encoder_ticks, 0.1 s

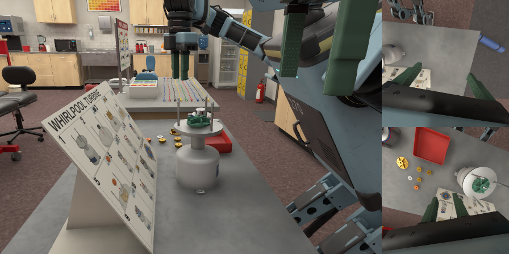R joints 148 23 -93 97 115 -94 35, 469 -68 283, 0 0 -100, -63 78 0, 35. L joints 59 121 1 122 131 -100 28, 295 418 348, 0 0 -100, 0 100 0, 110. Torso joints 345. Base. Camera 408 682 375, 3 -95 -32, -100 -4 1
3730,2310,986,3153,3358,978,2450,35,2725,3423,2064,3433,3535,906,2367,110,345,0,0,2048

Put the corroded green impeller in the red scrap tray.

3731,2226,1007,3147,3372,997,2528,35,2726,3422,2063,3433,3535,906,2367,110,345,0,0,2048
